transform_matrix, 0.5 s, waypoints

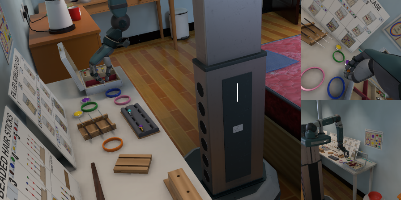R 49 486 87, 0 0 -100, 1 100 0, 7, tips 15 36 124, 24 57 125, 7 59 125. Base. Camera -1186 615 615, 86 -21 -47, -31 -94 -14
matrix: -1.000 0.012 -0.001 0.049 0.012 1.000 -0.003 0.486 0.001 -0.003 -1.000 0.087; gripper: 0.007; thumb: 0.015 0.036 0.124; index: 0.024 0.057 0.125; middle: 0.007 0.059 0.125
base: 0.000 0.000 0.000

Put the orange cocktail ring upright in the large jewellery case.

matrix: -1.000 0.012 -0.002 0.049 0.012 1.000 -0.003 0.486 0.002 -0.003 -1.000 0.087; gripper: 0.003; thumb: 0.016 0.037 0.123; index: 0.024 0.055 0.124; middle: 0.007 0.058 0.125
base: 0.149 0.000 -0.003
